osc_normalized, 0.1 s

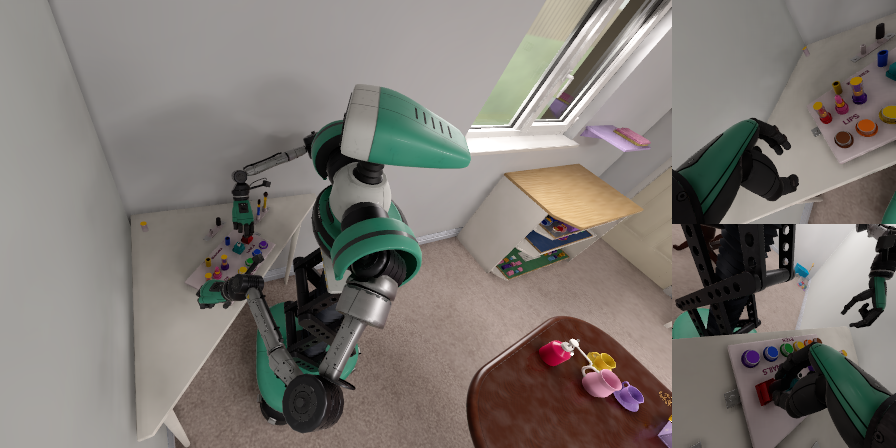R 295 -267 69, -1 -1 -100, -18 98 -1, 13, tips 15 33 124, 24 61 125, 6 60 125, -10 40 64, -21 39 58. L 375 73 122, 0 0 -100, -90 43 0, 38, tips 15 -21 125, 24 -73 126, 6 -73 126, -10 -40 66, -21 -39 60. Base. Camera 292 571 1019, -28 -66 -70, -96 16 23

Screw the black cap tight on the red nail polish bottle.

[0.001, -0.004, -0.001, -0.002, -0.008, -0.148, 1.00, 0.000, 0.000, 0.000, 0.004, -0.007, 0.003, 0.002, -0.007, 0.003, 0.000, 0.000, -0.013, 0.004, 0.000, -0.014, 0.000, 0.000, 0.000, 0.000, 0.000, 0.000, 0.21, 0.000, 0.000, 0.000, 0.000, 0.000, 0.000, 0.000, 0.000, 0.000, 0.000, 0.000, 0.000, 0.000, 0.000, 0.000, 0.000, 0.000, 0.000]
